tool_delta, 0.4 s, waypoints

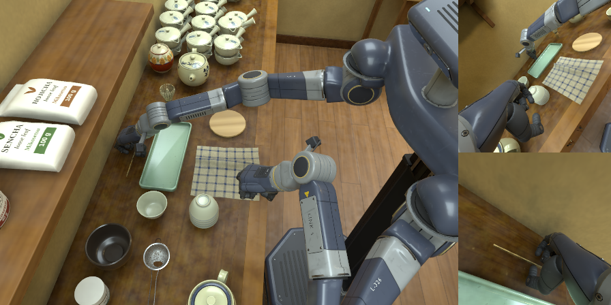R -303 957 729, -1 100 0, -98 -1 22, 12, tips 17 28 105, 18 66 107, 6 43 75, -10 41 66, -22 39 60. L 90 762 464, 0 100 0, 87 0 -49, 12, tips 17 -28 106, 18 -66 107, 6 -43 74, -9 -40 66, -21 -39 60. Base. Camera 952, 2 79 62, 100 -3 0

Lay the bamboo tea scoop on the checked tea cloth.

R501499505501500500502t501499502i500500501m500500500r500500500l500500499 L499498501500500500501t500500500i500500500m500500500r500500499l499500500 B500500500
